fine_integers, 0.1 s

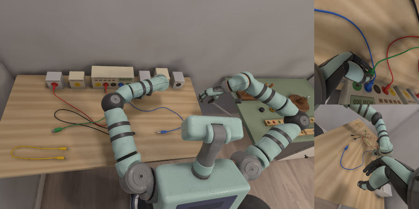R 492 -161 963, 0 1 -100, 24 97 1, 26, tips 13 20 104, 18 59 105, 4 59 105. L 626 218 853, 24 95 -21, 1 21 98, 7, tips 10 -28 105, 18 -46 105, 1 -47 105. Base. Camera 29 303 1653, 53 -24 -81, -15 -97 19
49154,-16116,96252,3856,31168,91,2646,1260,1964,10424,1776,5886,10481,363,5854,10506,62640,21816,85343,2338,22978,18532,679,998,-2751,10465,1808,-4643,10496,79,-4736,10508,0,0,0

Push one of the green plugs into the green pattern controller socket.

49128,-16108,96282,3854,31159,72,2637,1261,1918,10432,1759,5925,10486,361,5848,10509,63341,21751,84502,2352,22934,18525,0,1643,-6111,8838,1618,-2825,9559,355,-3702,9940,4,3,-1
